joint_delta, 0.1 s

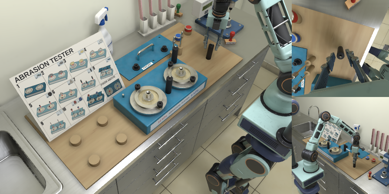R joints -20 34 -48 109 32 52 16, 467 -140 101, -1 0 -100, -87 -50 1, 44. Torso joints 426. Base. Camera -91 887 1002, 46 -46 -76, -70 -72 1

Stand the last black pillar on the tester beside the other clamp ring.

R504507506504507491499500 B500500500
